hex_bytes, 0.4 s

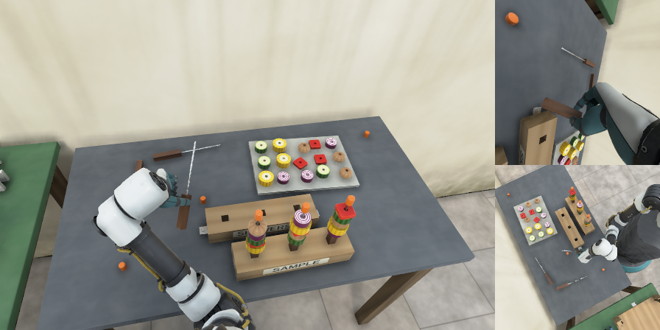R -137 665 447, 59 74 31, -73 33 60, 3, tips 15 34 124, 16 61 125, 7 45 63, -10 43 56, -22 41 51. Base. Camera 791, 3 76 65, 100 -4 0

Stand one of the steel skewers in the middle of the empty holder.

67A5D094A98E5F2A79FFF800800800800800800800800800800800800800800800800800800
